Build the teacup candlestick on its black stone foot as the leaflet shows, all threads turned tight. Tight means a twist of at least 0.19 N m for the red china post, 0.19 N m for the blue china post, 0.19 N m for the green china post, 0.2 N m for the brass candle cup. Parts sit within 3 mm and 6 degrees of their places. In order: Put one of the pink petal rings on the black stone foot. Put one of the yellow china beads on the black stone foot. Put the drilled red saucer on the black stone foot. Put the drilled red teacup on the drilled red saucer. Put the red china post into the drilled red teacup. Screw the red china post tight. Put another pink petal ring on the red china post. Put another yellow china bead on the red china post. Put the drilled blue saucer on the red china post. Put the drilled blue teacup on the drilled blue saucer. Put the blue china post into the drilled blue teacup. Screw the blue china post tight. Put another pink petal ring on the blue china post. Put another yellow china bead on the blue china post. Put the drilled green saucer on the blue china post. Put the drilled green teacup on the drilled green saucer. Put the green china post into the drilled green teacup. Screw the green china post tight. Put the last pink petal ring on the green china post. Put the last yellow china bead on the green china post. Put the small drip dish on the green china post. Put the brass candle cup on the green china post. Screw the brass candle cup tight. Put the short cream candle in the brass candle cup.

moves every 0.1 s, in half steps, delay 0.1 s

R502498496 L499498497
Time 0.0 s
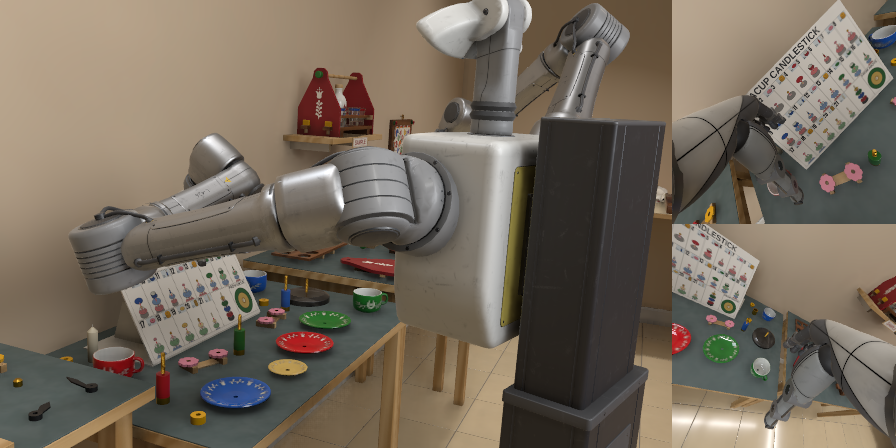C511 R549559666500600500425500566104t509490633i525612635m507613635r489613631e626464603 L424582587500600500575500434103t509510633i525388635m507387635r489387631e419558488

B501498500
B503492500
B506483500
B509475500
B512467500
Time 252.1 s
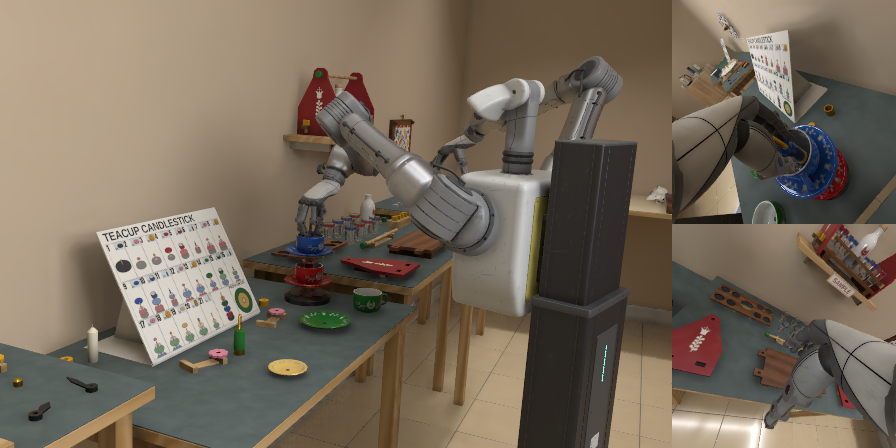C511 R589559778500600500424500565104t509490633i525612635m507613635r489613631e669482705 L485593714500600500567500574024t515470634i526429635m507429635r489456571e502513649

L499500497500554500500t500494498i499503499m500502499
L499502497500588500500t501484494i499507497m499503497r500500497
L499502497500604500500t502478491i498510496m499507495
L499502497500606500500t502476491i498512496m499509496r500500497
L499502497503606499500t502474490i498514495m500510496r500500497
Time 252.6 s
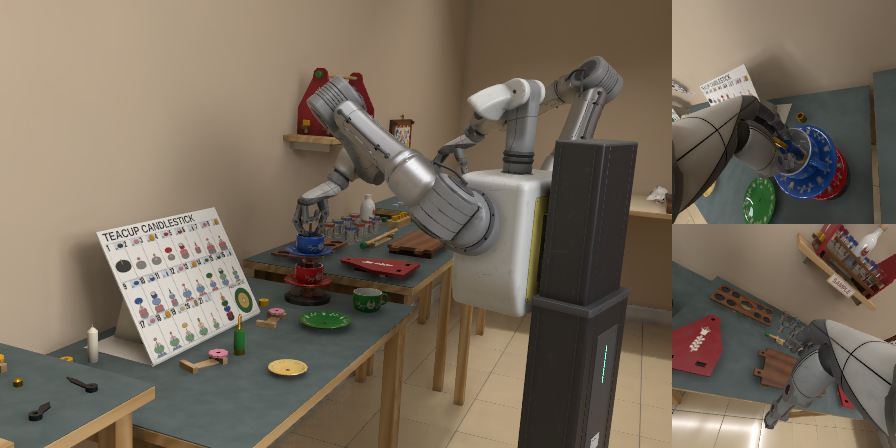C511 R590559778500600500424500565104t509490633i525612635m507613635r489613631e669482705 L485593714499600499598501517016t516465633i525431635m506433634r489456568e497505640

L498502499501606498500t502473489i498515495r500500497
L498504499501606498500t502472489i498516495m500512496r500500497e428510421
L500504500501606498500t502472489r500499497
L502504501502606496500t502472489r500499497e438524423
L503504499502606496500t502471489m500512495r500499497
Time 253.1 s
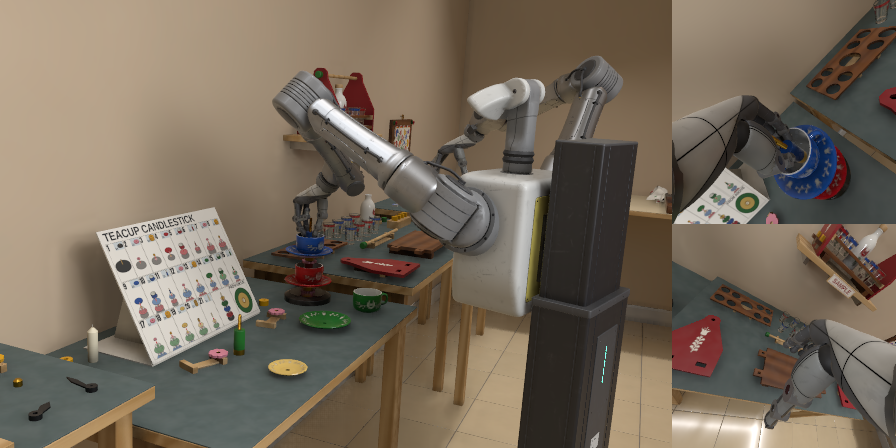C511 R589559778500600500424500565104t509490633i525612635m507613635r489613631e669482706 L484593714499600499570500429016t516465633i526432635m506434634r489456564e479504620

L503504499501596498500t502471488e469514455
L503506499501586498500t502471489r500499498
L504504500499578497500t502471488
L504504500501568498500t502471488r500498499e494512504
L505504503501560498500t502471489e459570492
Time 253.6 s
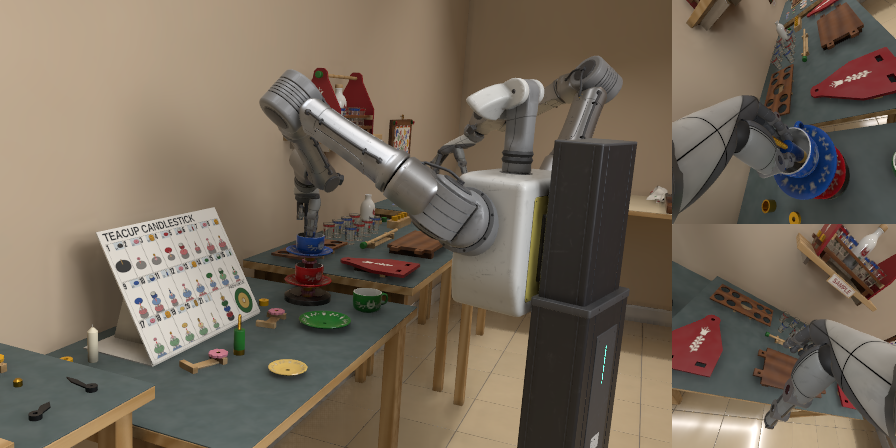C511 R589559778500600500424500565104t509490633i525612635m507613635r489613631e669482706 L484593714499600500497499400016t516465633i526432635m506434634r489454561e474503609

L503506499499558497500t502471488e439614487
L501506498499572497500t502471488e442646499
L504506497499588497500t502471488m500511495
L506504496497582496500t502470488
L508504497497560496500t502470488
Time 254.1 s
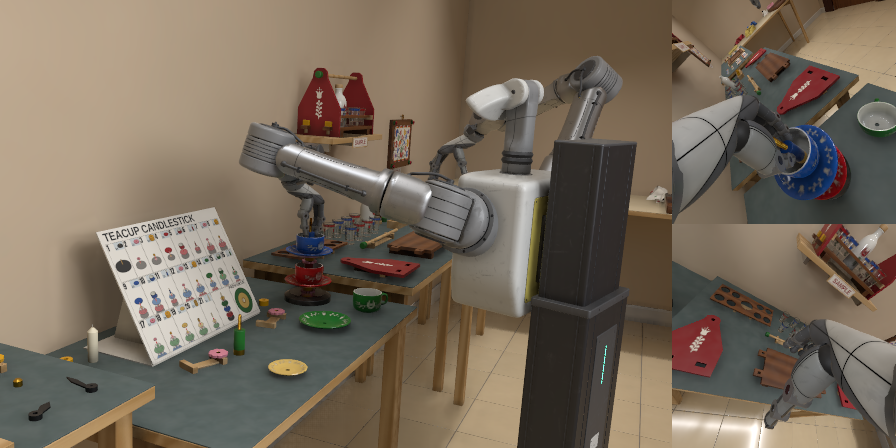C511 R589559778500600500424500565104t509490633i525612635m507613635r489613631e669482706 L484593714499600501436500423016t516466634i526433635m507434634r489453560e463529608

L509504496499544497500t502470488
L509504496499538497500t502470488
L506504496497536496500t502470488
L506504496496536498500t501470488
L506504496498554499500t501470488e530520560
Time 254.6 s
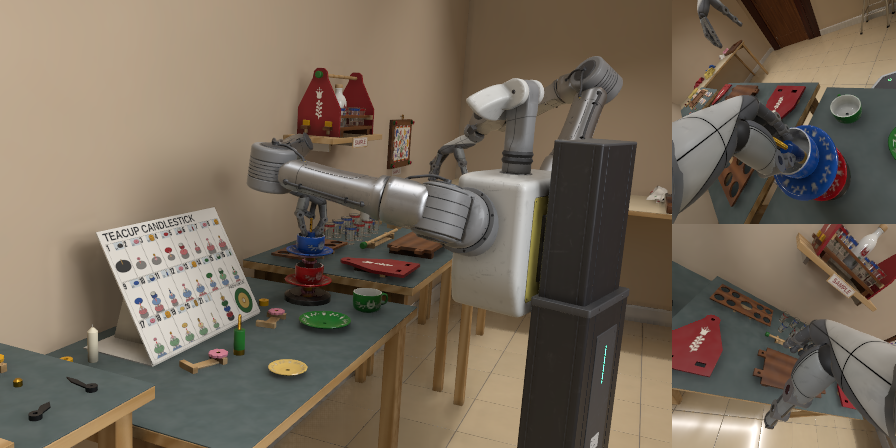C511 R589559778500600500424500565104t509490633i525612635m507613635r489613631e669482705 L484593714500600501412500453016t516466634i526433635m507434634r489453560e465539617

L506504496498580499500t501470488
L506506496496600498500t501470488e579516613
L507504495496606500500t501470488
L508504493497580501500t501470488
L506504492496540498500t501470488
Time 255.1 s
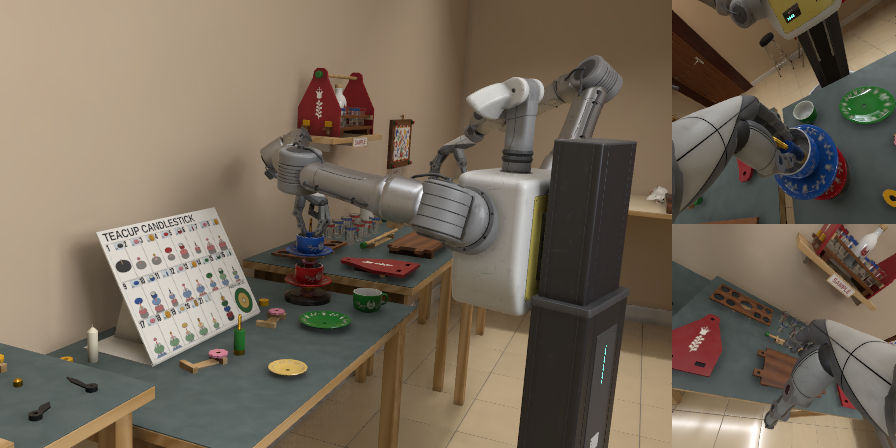C511 R590559778500600500424500565104t509490633i525612635m507613635r489613631e669481706 L484593714500600501404499528016t516466634i526433635m507434634r489453560e479542639

Lt501470488m499510496
Lt501470488
Lt501471488i498513495
L505502494t500486496i499506498m500505498
L505500494500498500500t500501500i500499500m501500500
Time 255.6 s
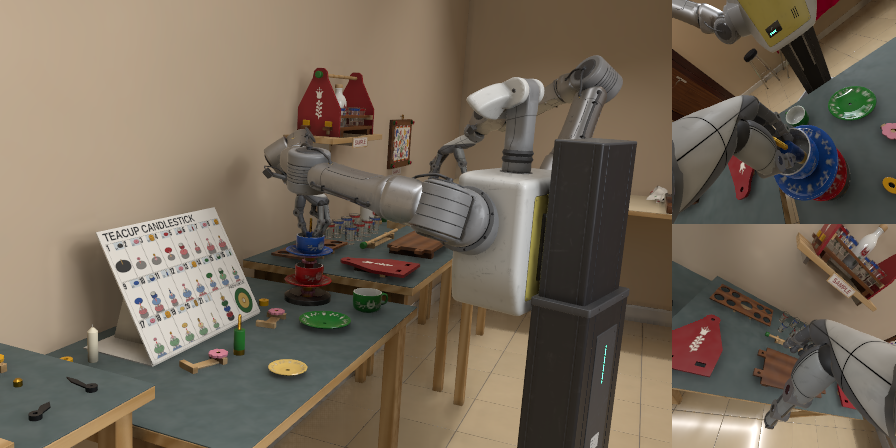C511 R589559778500600500424500565104t509490633i525612635m507613635r489613631e669481705 L484593714500600500407500537016t516466634i526433635m507435634r489453560e484543644

L505498494500490500500m500499500e496496495
L504498493498480499500i500499500m500498500e490496488
L503498495498454499500t500499500i500499500m500498500e466498460
L502500496501422498500t500499499i500498500m500498500
L499498493501400498500t500501499i500496500m500497500e424488403
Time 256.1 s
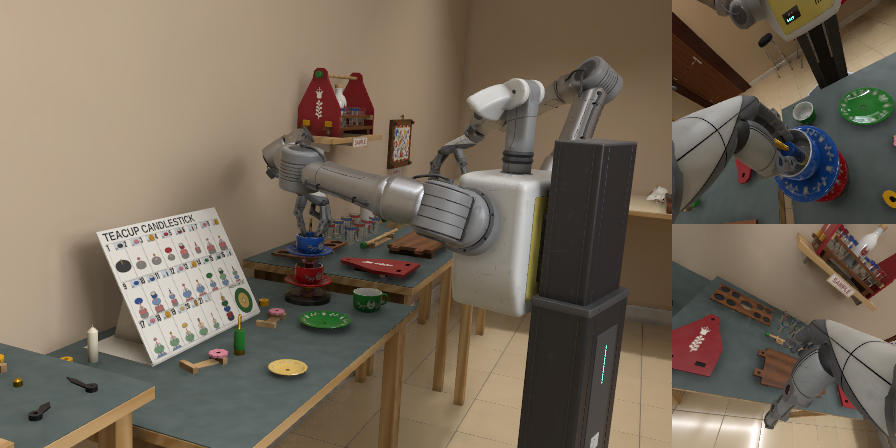C511 R590559778500600500424500565104t509490633i525612635m507613635r489613631e669482705 L485593714499600499401499513022t515470634i526432635m507433634r489453560e479542639

L499498493502392496500i500497500m500497500
L503496495502392496500e447462397
L504498497502392496500t500501500m500498500r500502503
L502498496502398496500t500501501i500499501m500498501r500501505e486424430
L502498496504406497500i500499500r500501506
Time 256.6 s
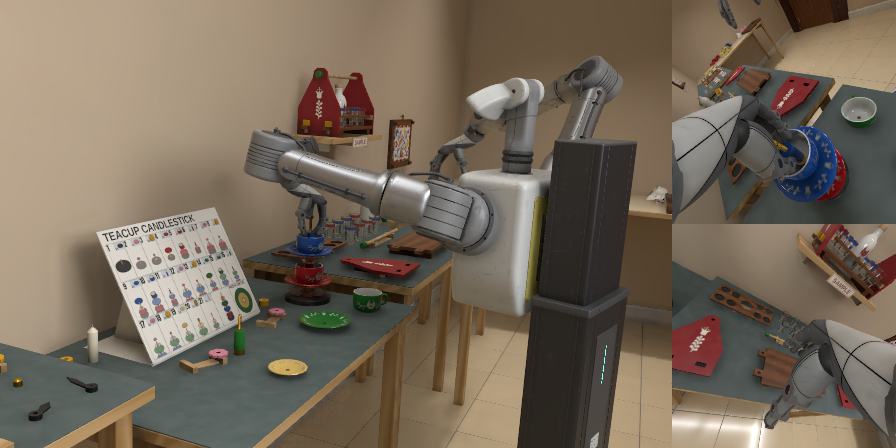C511 R589559778500600500424500565104t509490633i525612635m507613635r489613631e669482705 L485593714499600499432498427026t515471633i526428635m507429634r489454562e464533614

L499496497503414499500r500501506
L502498496503424499500r500501505e548390502
L501498498503432499500m500499500r500502504e565390522
L500498496501438498500
L501498494500430500500
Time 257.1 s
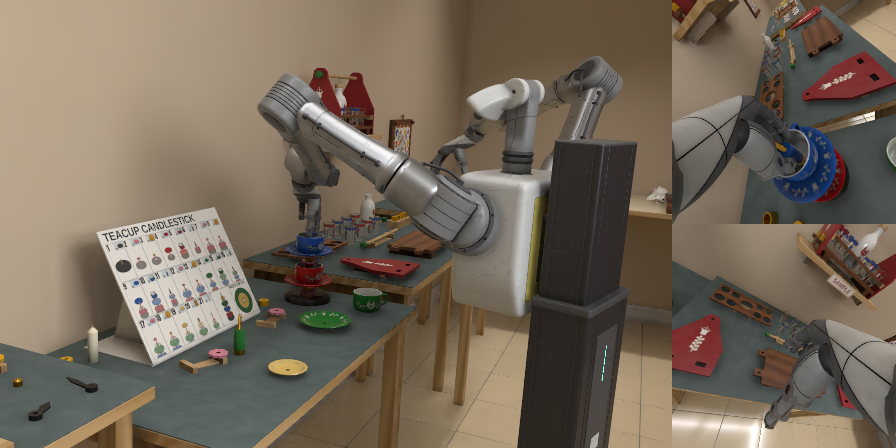C511 R590559778500600500424500565104t509490633i525612635m507613635r489613631e669482705 L485593714500600500495500400028t515472634i526428635m507427635r489456570e473505609

L498500495500416500500r500500501e503506515
L496498498502404501500
L499496502502398501500e534492556
L502498501502394501500
L503496499501394503500e565486583
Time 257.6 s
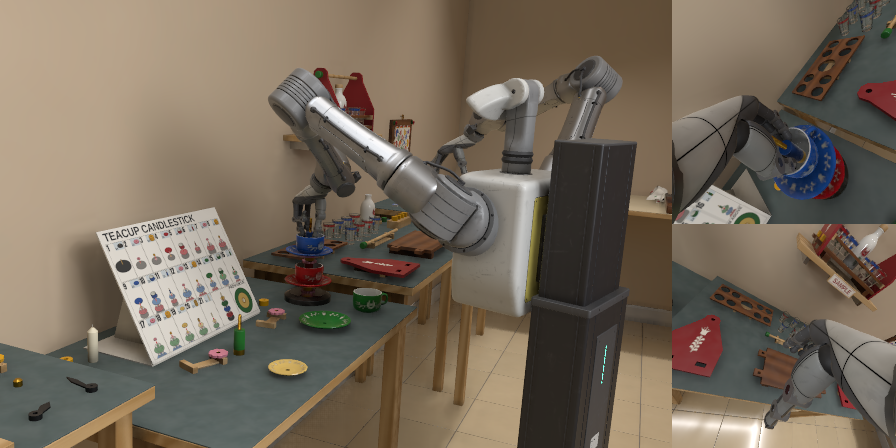C511 R589559778500600500424500565104t509490633i525612635m507613635r489613631e669482705 L484593714501600500569499428028t515472634i526428635m507427635r489457571e478502615

L502498496499394502500
L499498497497394501500e573502589
L499498497497392501500
L502498496497392501500
L505500496497394501500
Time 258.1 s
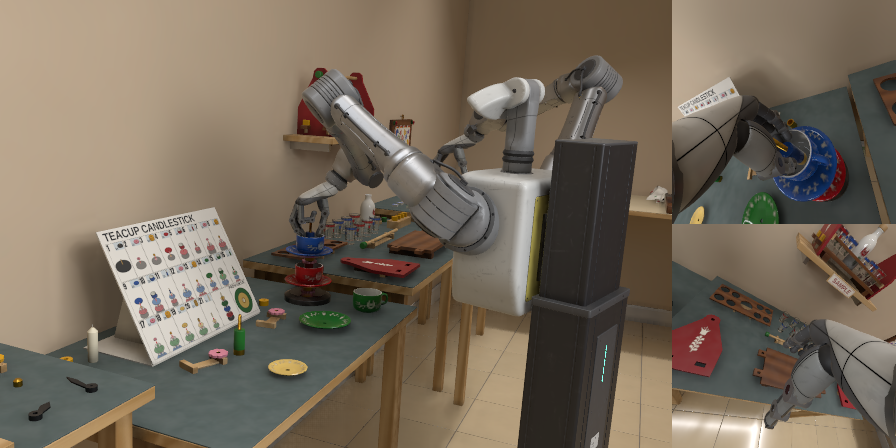C511 R589559778500600500424500565104t509490633i525612635m507613635r489613631e669481706 L484593714500600502599500516028t515472634i526428635m507427635r489457571e494501636

L504500497498394499500e553554572
L506500496498412499500
L506500496498454499500
L505498496498486499500
hold
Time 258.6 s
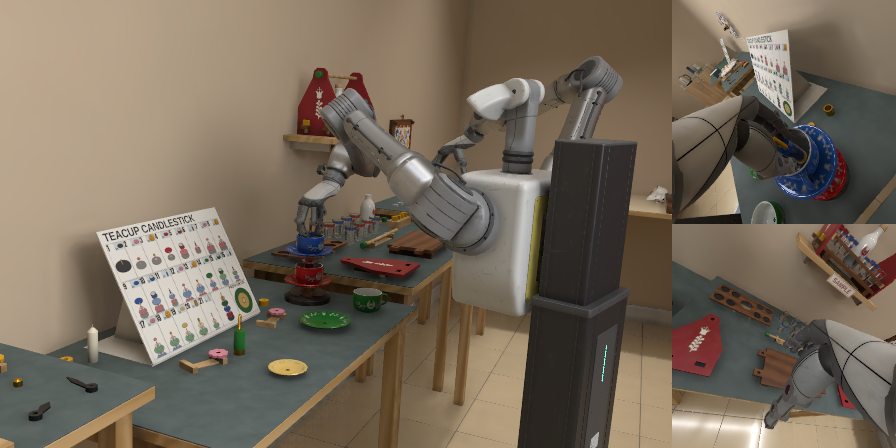C511 R589559778500600500424500565104t509490633i525612635m507613635r489613631e669481705 L485593714499600500566500575028t515472634i526428635m507427635r489457571e504511649

hold
hold
Lt500498500m500501500
L499498497500502500500t501495500i500503500m500504500
L499496497500510500500t501492500i500507500m500508500
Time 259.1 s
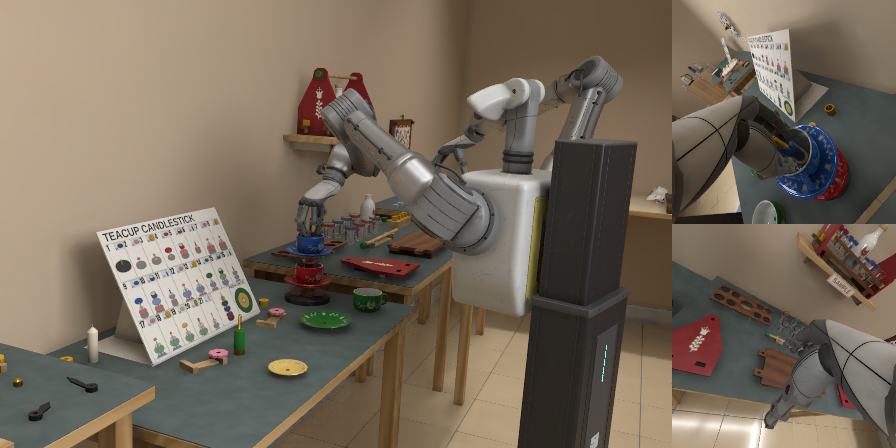C511 R589559778500600500424500565104t509490633i525612635m507613635r489613631e669482705 L485593714500600500566500575027t515471634i526428635m507427635r489457571e505511650

L499496497500522500500t501495500i500510500
L499498497500552500500t500501500i500504500m500505500
L499502497502584501500t501493498i499502499m500502499
L501502498503600499500t502480494i498506498m499507497r500500497e459458443
L501502498501602498500t504469488i497512495m499512494
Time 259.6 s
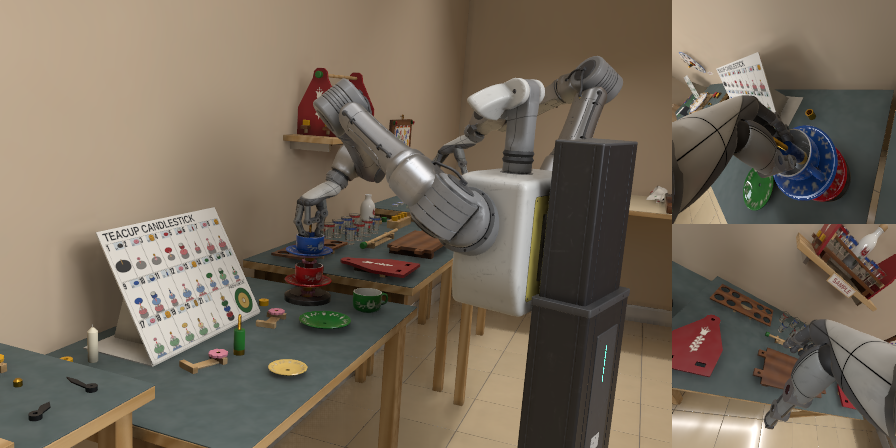C511 R589559778500600500424500565104t509490633i525612635m507613635r489613631e669482705 L484593714499600500593501537018t516468634i526433635m507434635r489457571e501506644

L501504498500604500500t504467486i497515494m499514493r500500497
L499504497501604498500t503468487i498516494r500500497e436490427
L499504497501602498500t503469487r500500497
L501504498501602498500t503469487r500500497
L501504498501604498500t503469488r500499497e435522424
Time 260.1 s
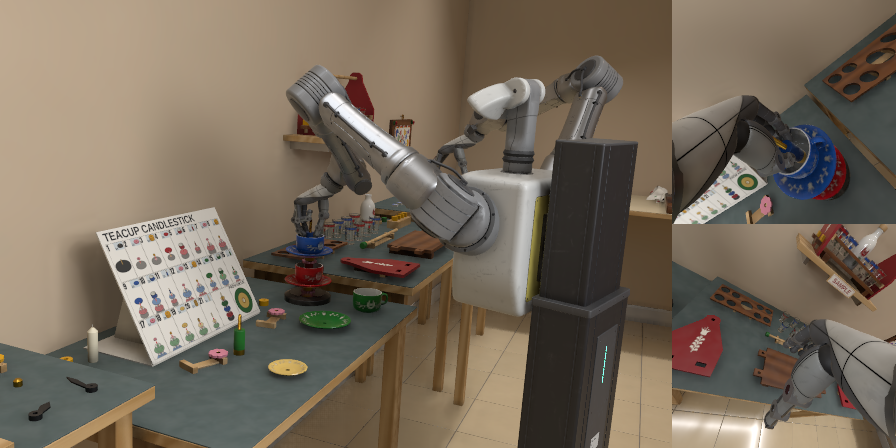C511 R589559778500600500424500565104t509490633i525612635m507613635r489613631e669482706 L485594714499600500585500447015t516465634i526433635m506434635r489456566e486500626

L500504500502604496500t503470488m500515494r500499497
L503504499501600498500t503470488r500499497e465514450
L503504499499596497500t502470488r500499497
L503504499499582497500t502470487
L502504501502564496500t502471487m501515493r500499499e498508504
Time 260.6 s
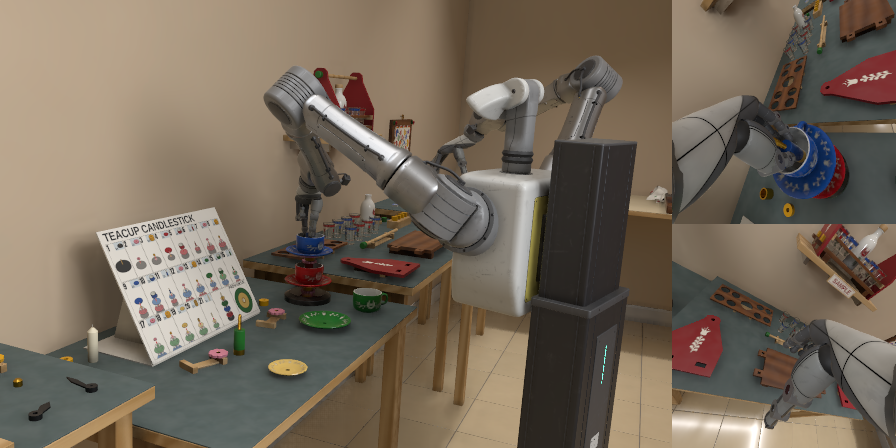C511 R589559778500600500424500565104t509490633i525612635m507613635r489613631e669482706 L484594714499600499511499401014t516464634i526432635m505434635r489455561e476501611

L504504502503554499500t502471487i497517494r500499499e460558491
L502504496501548498500t502471488
L499504493499538497500t501472488
L501504494497524496500t501472488i496519493
Lt501473489i496521493
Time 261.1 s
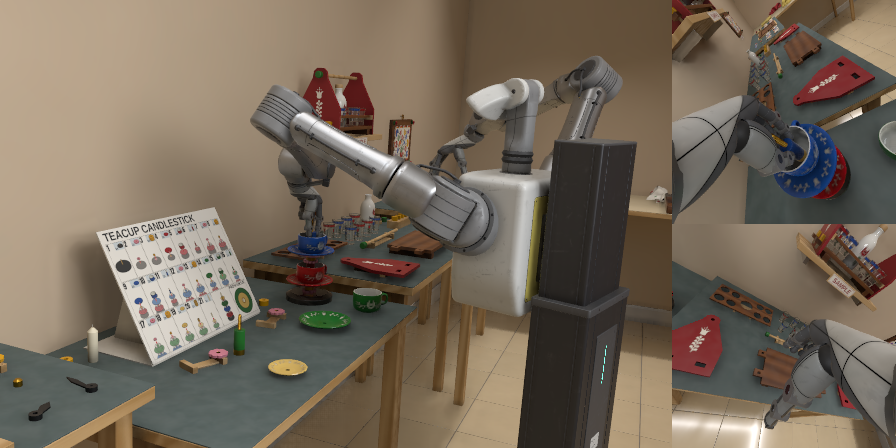C511 R589559778500600500424500565104t509490633i525612635m507613635r489613631e669482705 L484594714500600501470501405014t516463633i527430636m505435635r489454560e469511608

Lt501473489
L504502493498500499500t500473489
Lt500473489i495521492
Lt500473489
L499504493498504499500t500473489
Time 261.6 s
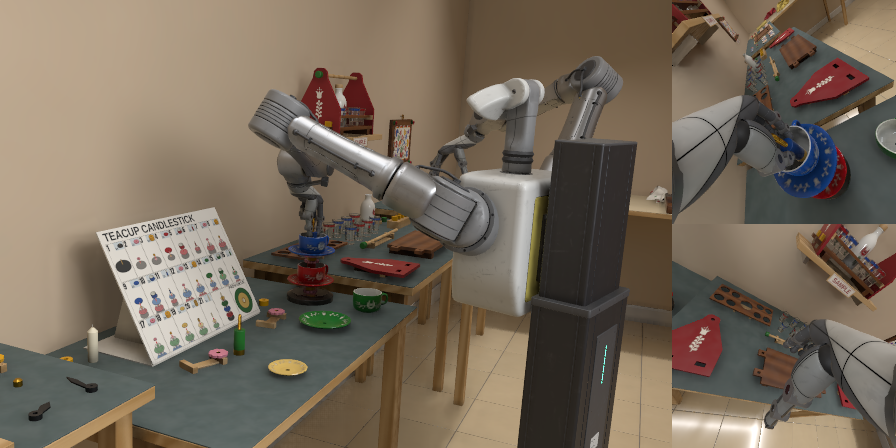C511 R590559778500600500424500565104t509490633i525612635m507613635r489613631e669482705 L485594715500600501467501405014t516463633i527430636m505435635r489454560e468513608

L499504493498520499500t500473489
L499504493496538498500t500474489m501514494
L499504493496546498500t499474489i497523492
L499504493496544498500t499475490m501513494
L501504494496538498500t499475489i496524491
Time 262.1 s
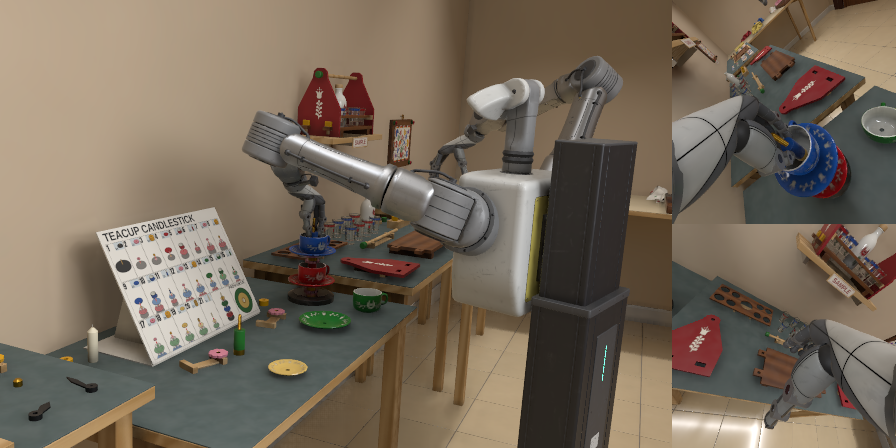C511 R589559778500600500424500565104t509490633i525612635m507613635r489613631e669482705 L485594714500600501444501417013t517462633i527429636m506436634r489454560e464524608

L499504493498528499500t499475489m500510495
L496502494498516499500t499475489
Lt499475490m500508496
Lt498476490i496525491
Lt498476490
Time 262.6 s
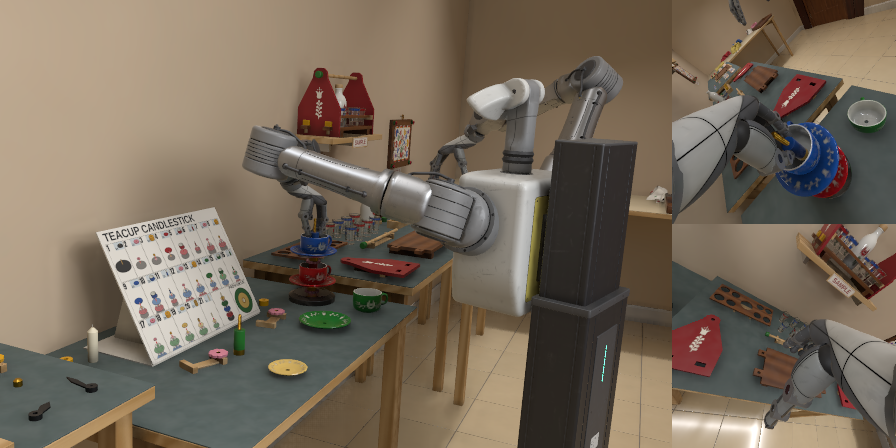C511 R590559778500600500424500565104t509490633i525612635m507613635r489613631e669482705 L485594714500600501430501428012t517461633i526428636m506438634r489454560e463531611

L499498497500500500500t498476490
Lt498476490
Lt498476490
Lt497476490
L501498498500500500500t497476490
Lt497476490m500507496
Lt497475490
Lt497475490
Lt497477491i497523492m500506497
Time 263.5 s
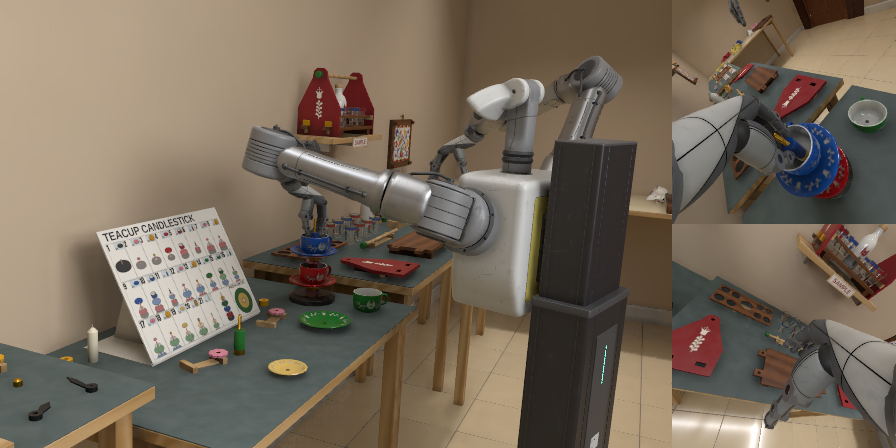C511 R589559778500600500424500565104t509490633i525612635m507613635r489613631e669482705 L485594715500600502430501428012t517462633i525429636m506439634r489454560e463531611

L498500495t498490497i499510498m500503499
L496502494497498501500t500500499i500499500m500499500
L496504494496498500500t500501500
Li499500500
L498502495t500501500i499501499m500499499
Lt500502500i499500500m500498500
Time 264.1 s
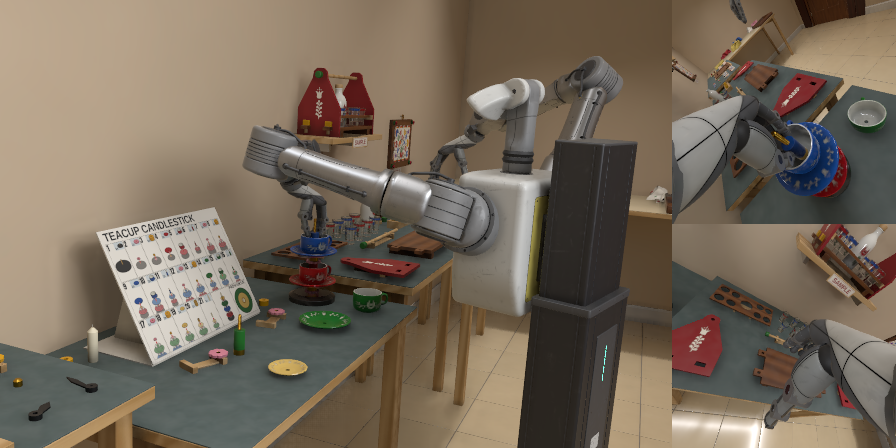C511 R590559778500600500424500565104t509490633i525612635m507613635r489613631e669482705 L485594714500600500431500428016t516463633i526425636m506437634r489454560e464531612

Lt499506500i500497499m500493500r500501502
Lt499506501i500498499m500490501r500501505
Lt499505501m501489502r500501506
Lt499506501i500501499m501495501r500501506
Lt499506501i500501500m500500501r500501506
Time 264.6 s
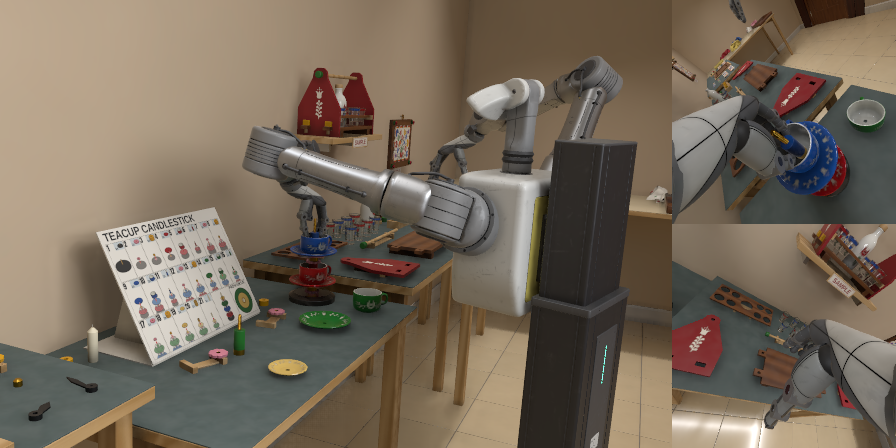C511 R589559778500600500424500565104t509490633i525612635m507613635r489613631e669482705 L485594714500600500431500428026t516467633i526423635m506427635r489455564e464531612

L506496496500492500500t499507501i500499500m500499500r500501505
L514490494500480500500t499505501i500502500m500501500
L513490496500460500500i500504500m500501500
L508494497500438500500e521420486
L503498499502426501500t500497499i500499500
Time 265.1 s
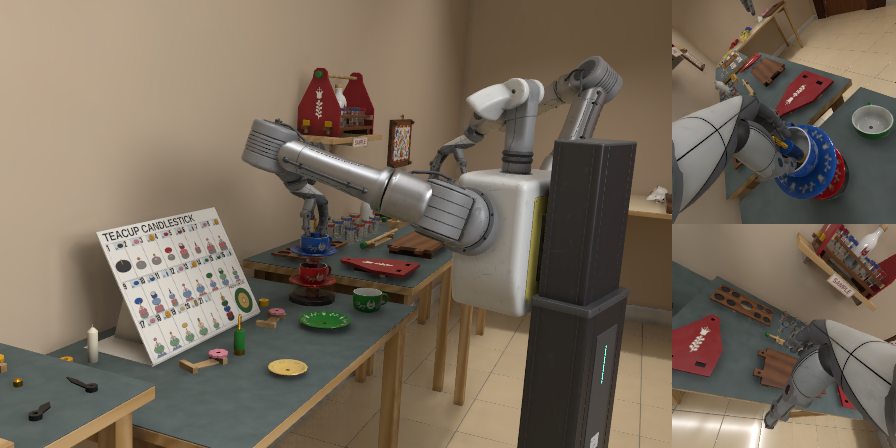C511 R589559778500600500424500565104t509490633i525612635m507613635r489613631e669482705 L487593714500600499443500418030t515472634i526425635m507426635r489456571e464526609

L501496498502428501500t501490498i500502500m500504499r500500498
L503498495502434501500t500500501i500501500m500500501r500501500e537434508
L503500495500438500500t499503501m500499500r500500501e503494499
L500500496502430501500e482532500
L498498499502412501500
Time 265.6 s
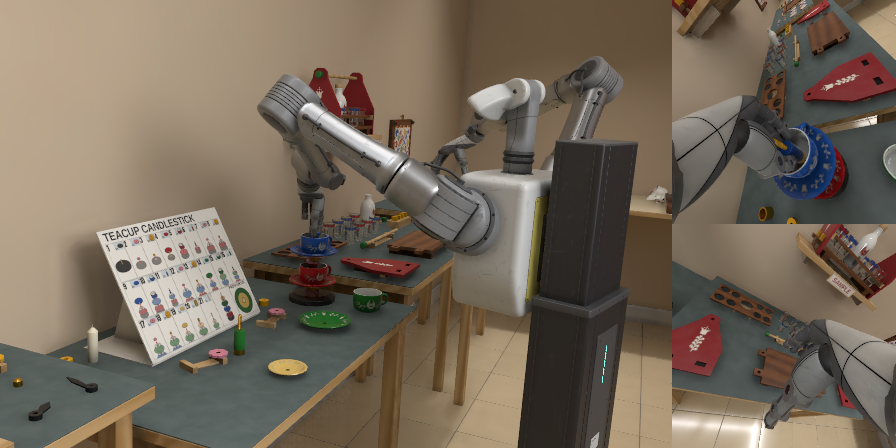C511 R590559778500600500424500565104t509490633i525612635m507613635r489613631e669482706 L487593714500600499501499400026t515470634i526427635m507428636r489457571e472507608

L500496500502398501500
L504496500502392501500e538492567
L503498499502390501500
L501498498499390502500e566484590
L502500496497410501500
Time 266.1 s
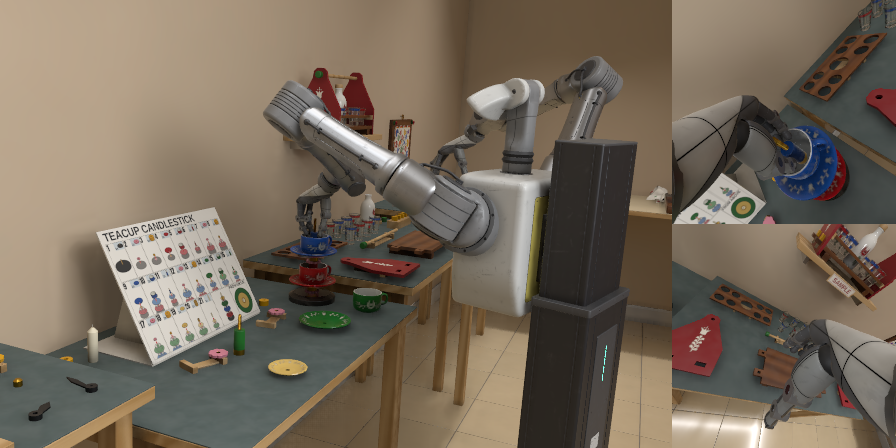C511 R590559778500600500424500565104t509490633i525612635m507613635r489613631e669482705 L487593714501600501579500439029t515472634i526427635m507427635r489456572e476508619

L504498497499452502500
hold
L498498495
hold
Lt501496500i500502500m500503500
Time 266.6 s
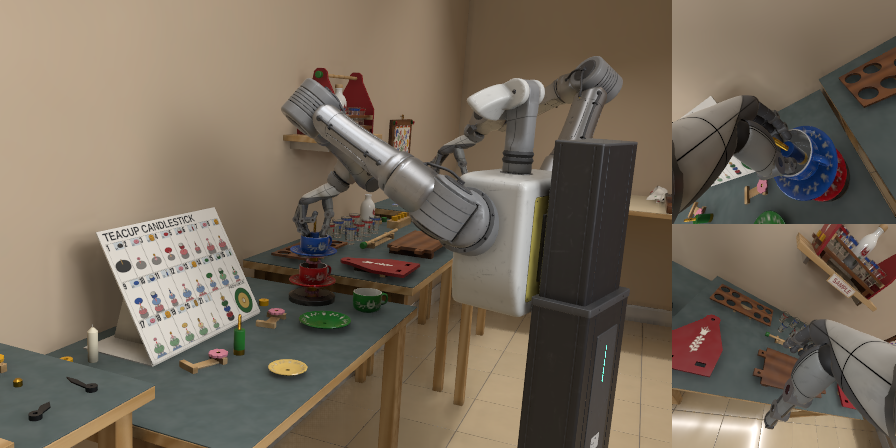C511 R589559778500600500424500565104t509490633i525612635m507613635r489613631e669482705 L487593714500600501597500476029t515472634i526427635m507427635r489456572e484507628

L502498501t501494500i500505500m500506500
L503498499500504500500i500509500m500509500
L501498498500512500500t500499500i500504500m500505500
L499500497500534500500m501500500
L501502498500568500500t501487497i499504499m500504498r500500498e460508450
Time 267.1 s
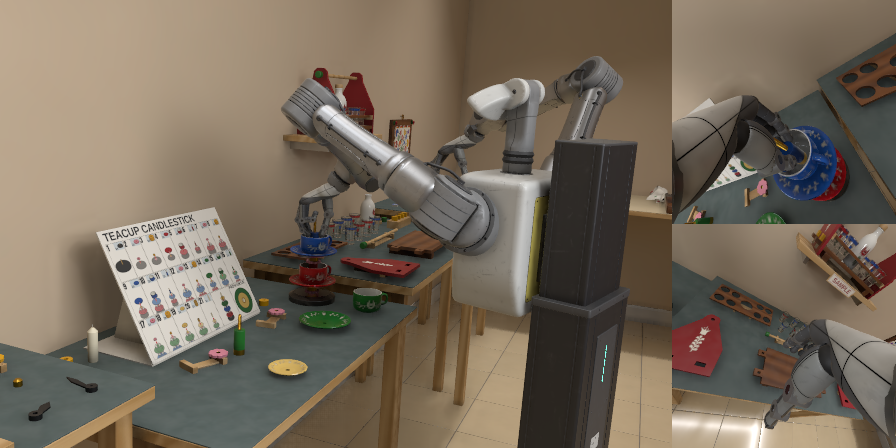C511 R589559778500600500424500565104t509490633i525612635m507613635r489613631e669482705 L487593714500600501596500472019t515469635i526433636m507433636r489456572e483507628

L502502496500584500500t503474492i498509497m499509496r500500497
L500502496500574500500t504466486i498514495m499515493r500500497
L499502497501554498500t504468486i498515494r500500497
L498502499501542498500t503469487i498516494m500516493r500500497e477512470
L498504499501532498500t503470487r500500497
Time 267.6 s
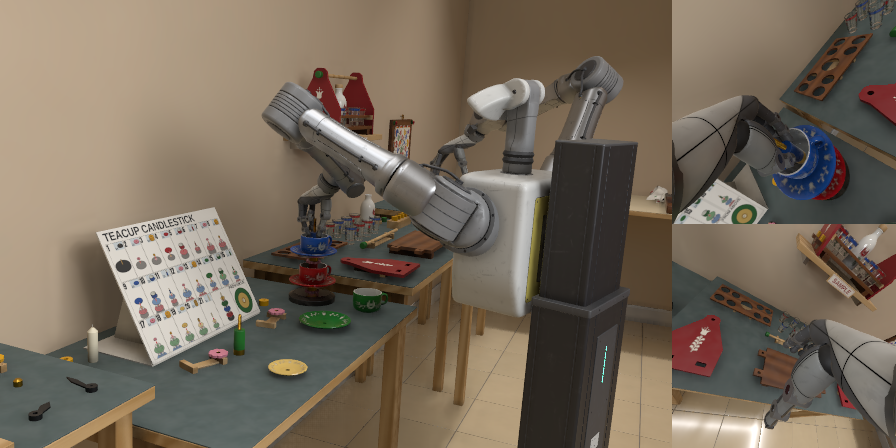C511 R590559778500600500424500565104t509490633i525612635m507613635r489613631e669482705 L487593714500600500564500424015t516465634i526433635m506433635r489456568e474510616

Lt503470488r500500497
Lt503470487r500499497
Lt503470487i497517494m500516493r500499497
Lt503470488r500499497
L502504496500512500500t502470488r500499497
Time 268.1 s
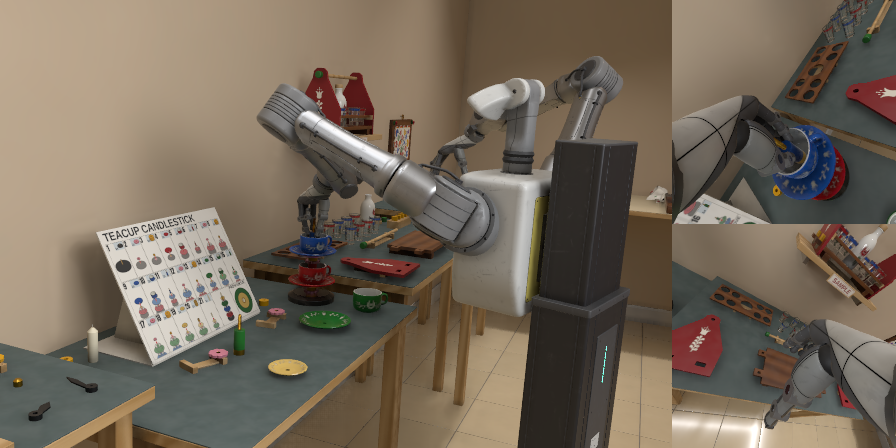C511 R590559778500600500424500565104t509490633i525612635m507613635r489613631e669482706 L487594714500600501554501416015t516464634i526433635m505433635r489455563e472510613

L502504496500530500500t502470488
L501504498499544497500t502470488r500499499
L499502497499548497500t502471488r500499499e491502482
L501502498501544498500t502471488
L501502498500538500500t502470488
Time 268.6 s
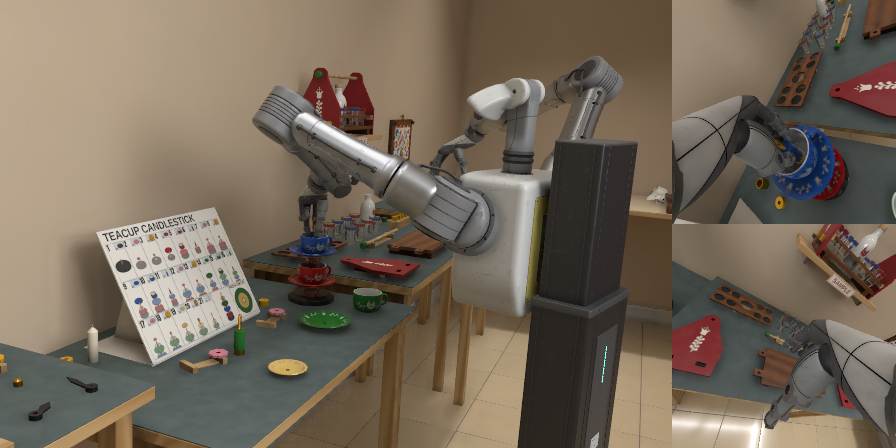C511 R589559778500600500424500565104t509490633i525612635m507613635r489613631e669482706 L487594714500600500531500405014t516464634i526433635m504433635r489454560e470511609

L503502499500528500500t501470488
Lt501470487
Lt501471488
L504502497499504497500t501470488
Lt501470488i497518493
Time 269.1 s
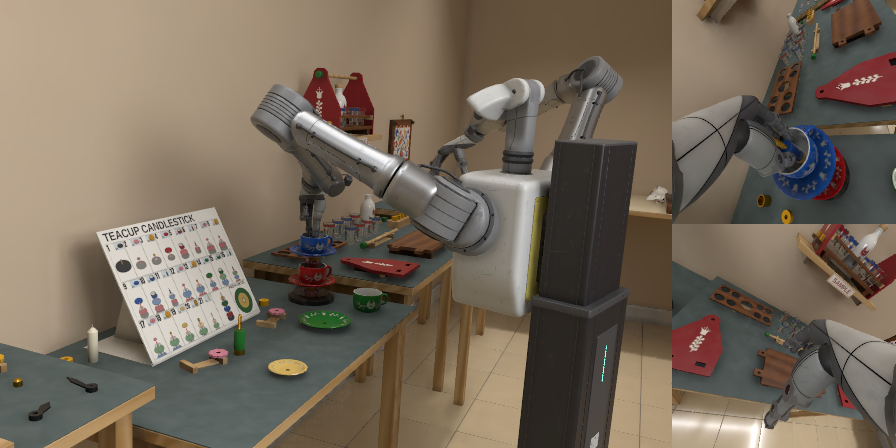C511 R589559778500600500424500565104t509490633i525612635m507613635r489613631e669482706 L487594714499600501514501401014t516464634i526433635m504434635r489453560e469511608

Lt500471488
Lt500471488
L504502497498510499500t500471488
L504504497498524499500t500471488
L504504497498534499500t500471488e508490506
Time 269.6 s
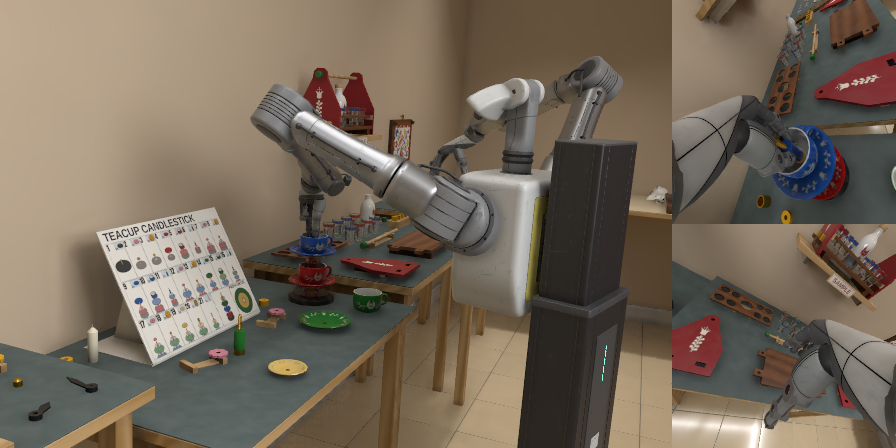C511 R589559778500600500424500565104t509490633i525612635m507613635r489613631e669482706 L487594714500600500511500401014t516464634i525432635m504434635r489453560e470510608

L505502496500538500500t500471488
L506502496500536500500t499471488
L506502496499532497500t499471488i497520492
L505502494499524497500t499471488
Lt499472488i498521492m501513494
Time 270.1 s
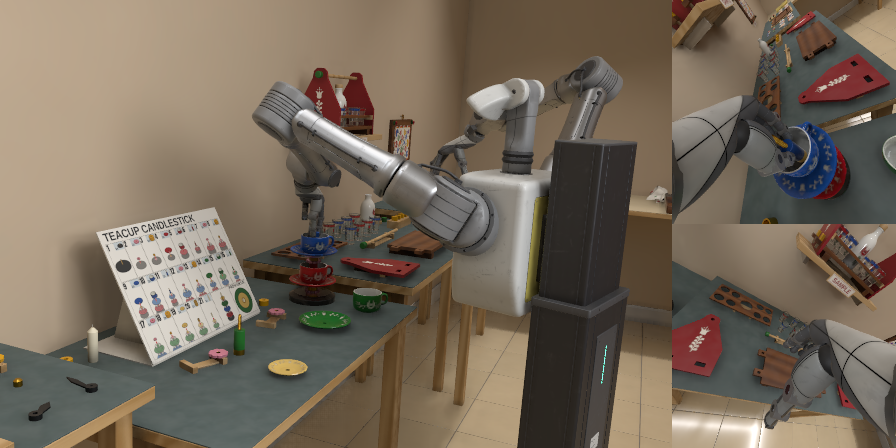C511 R590559778500600500424500565104t509490633i525612635m507613635r489613631e669482705 L487594715500600501483501401014t516464634i525431636m505436635r489453560e470510608

Lt498472488i498522492
Lt498472488
Lt498472489
L500498496500500500500t498472489
Lt498472489
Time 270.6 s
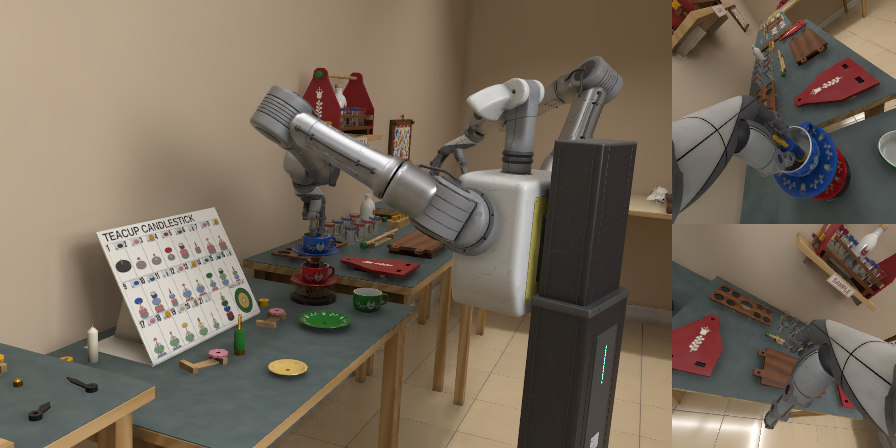C511 R590559778500600500424500565104t509490633i525612635m507613635r489613631e669482705 L487594715501600501478501402014t516463634i526430636m505436635r489453560e469511608

L500498496t498472488m501512494
Lt497472488
L502498496500500500500t497472488
L502498496t497473489
Lt497472489m500511495
Lt497473489
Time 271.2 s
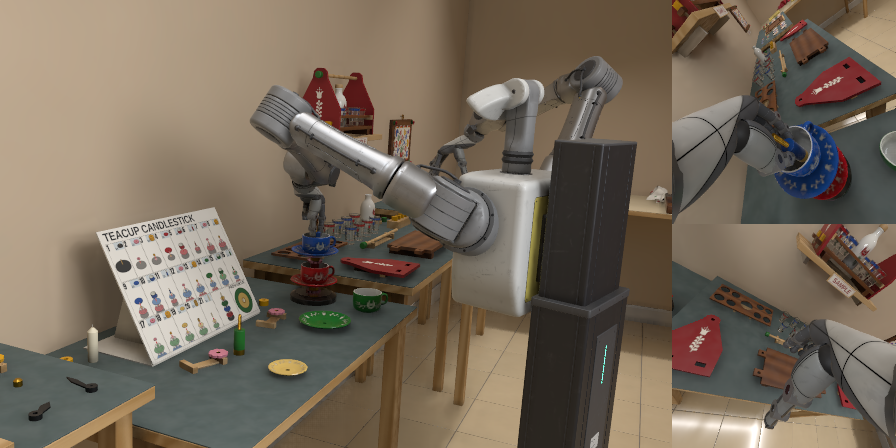C511 R589559778500600500424500565104t509490633i525612635m507613635r489613631e669482705 L487594715500600502478502402014t516463634i527431636m507436635r489453560e469511608

L502498496500500500500t497473489
Lt497472489
Lt497472489
Lt497472489
Lt497476490i496519493m500509495
L503500495t498490497i498508498m500504498
L504502493497502501500t500501500i500499500m500499500
L504502493496502500500
Lt500501500m500499500
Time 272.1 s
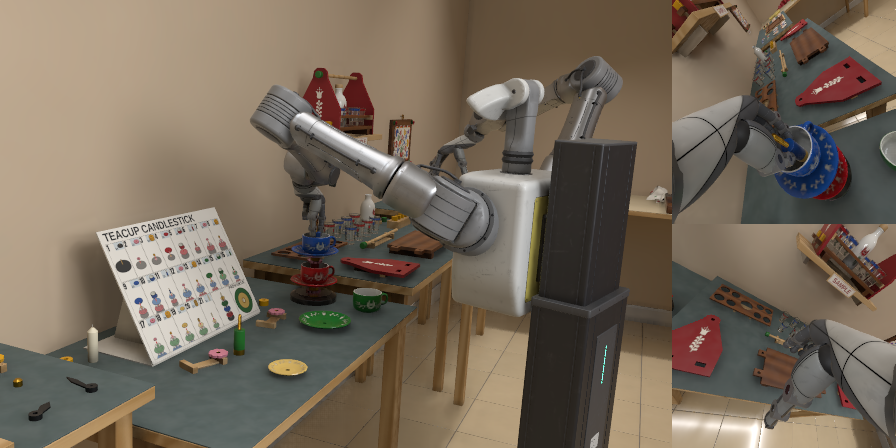C511 R589559778500600500424500565104t509490633i525612635m507613635r489613631e669482705 L487594715500600501478501402015t516464634i527429636m506436635r489453560e469511608

Lt500501500i500500499
Lt500502500i500499500m500498500
L503502495t499506500i499496500m501492500r500501502
Li499496500m501491500r500501505
Li498497499m501491500r500501506
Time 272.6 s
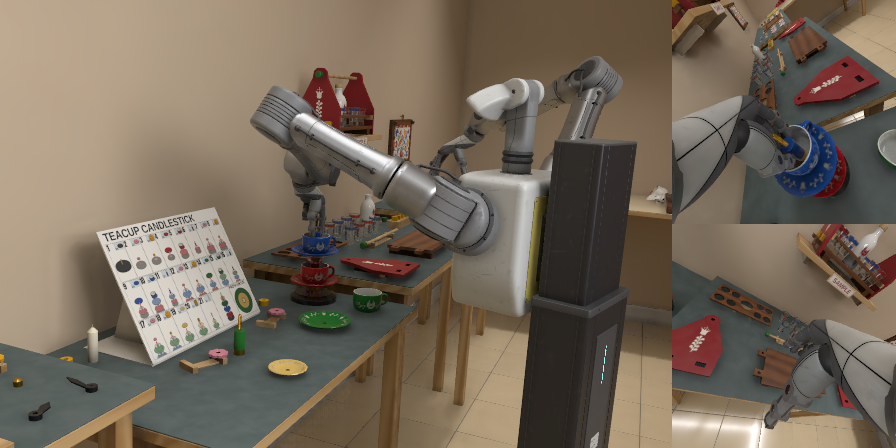C511 R589559778500600500424500565104t509490633i525612635m507613635r489613631e669482705 L487594714500600500478500402022t516467634i527426636m506432634r489454560e469511608

Li499500500m500497501r500501506
Lt499504501m500499501r500501505
L500484496t499509500i500497500m500497500r500501505
L500466496t498514500i500493500m500493500r500501503
L502438496t497518500i500490500m500490500r500501502
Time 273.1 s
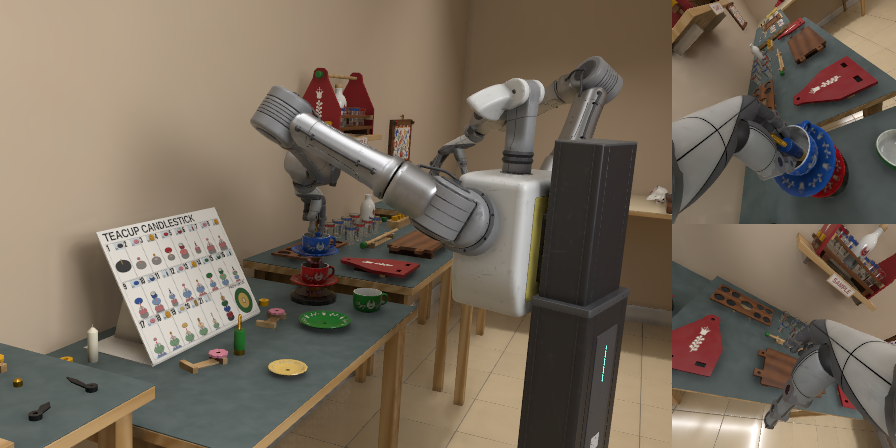C511 R589559778500600500424500565104t509490633i525612635m507613635r489613631e669482705 L487593714500600500478500402031t515472634i525424636m507424635r489456569e469511608

L499416497t498511500i500489500m500489500e507474486
L497414489500506500500t499506500i500492500m500492500e505478482
L495428479500510500500i500496500m500495500
L484458460500512500500
L473490439500514500500
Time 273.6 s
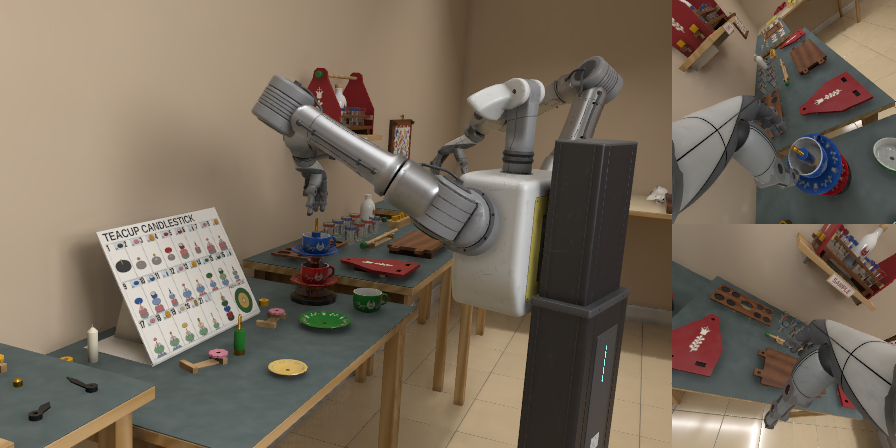C511 R590559778500600500424500565104t509490633i525612635m507613635r489613631e669482705 L487575712500600500474500403062t512488634i525410635m507411635r489457571e470506602

L466520422500516500500
L465542415501516498500e469534433
L467560416498516499500
L469570421498516499500
L472578427498516499500
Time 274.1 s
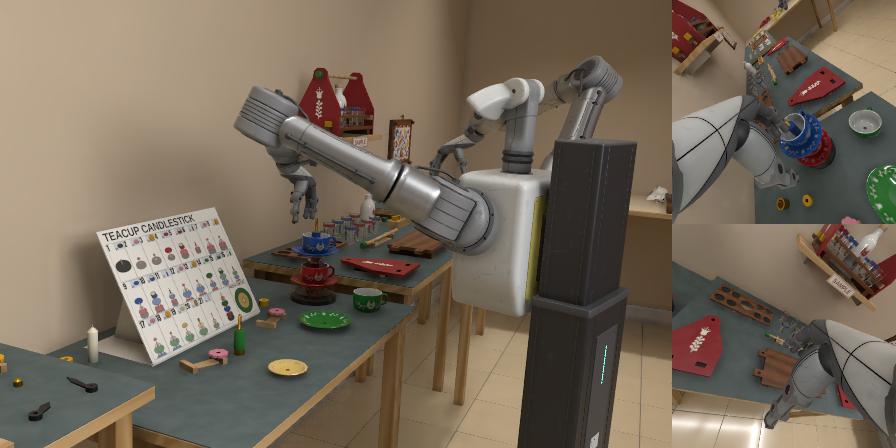C511 R589559778500600500424500565104t509490633i525612635m507613635r489613631e669482706 L478581694500600501461501408062t512489634i525410636m507410635r489457571e463513585

L474580433500516500500
L473582434500516500500e484548460
L469582437500516500500
L470582449500514500500
L471584460500512500500
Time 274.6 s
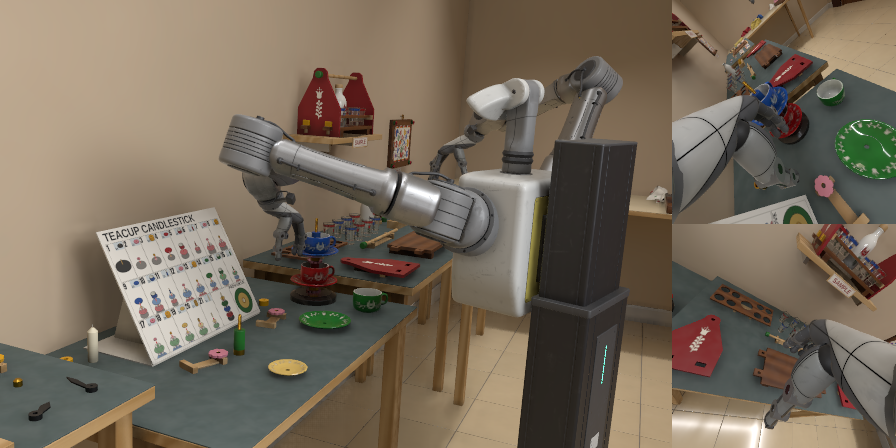C511 R589559778500600500424500565104t509490633i525612635m507613635r489613631e669482706 L471603676500600501448501415062t512489634i525410636m507410635r489457571e457526572

L478590473497512501500e488552505
L488590485499512502500e490550515
L496574494500510500500e492546520
L500552496500506500500e494536515
L501526498e497520510
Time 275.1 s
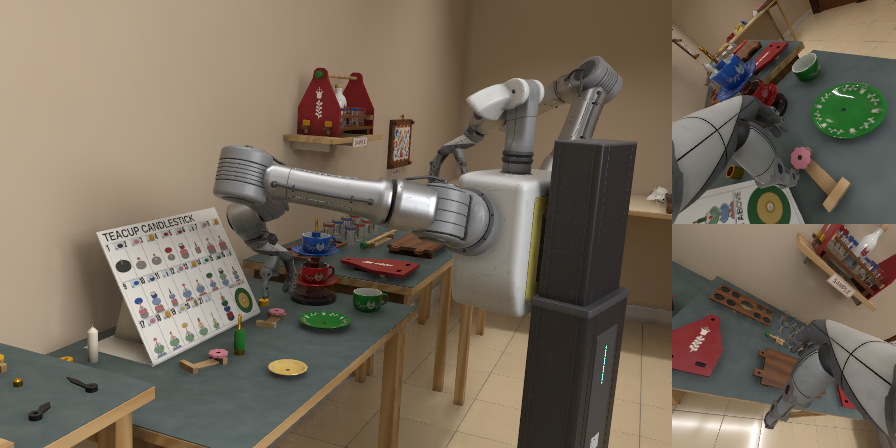C511 R589559778500600500424500565104t509490633i525612635m507613635r489613631e669482706 L466625670501600500439500421062t512489634i525410636m507410635r489457571e455540572

Le499506506
hold
hold
L501498498500502500500
hold
